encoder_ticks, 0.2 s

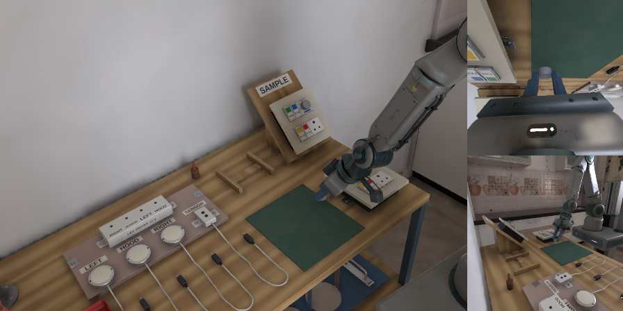R joints 12 17 27 141 -162 11 154, 480 109 56, 53 18 -83, -33 95 0, 27. Torso joints 462. Base. Camera -208 698 886, 71 -35 -61, -51 -86 -9
2186,2243,2356,3658,201,2177,3802,27,462,0,0,2048

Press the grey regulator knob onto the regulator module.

2395,2271,2547,3647,157,2133,3697,15,462,0,0,2048
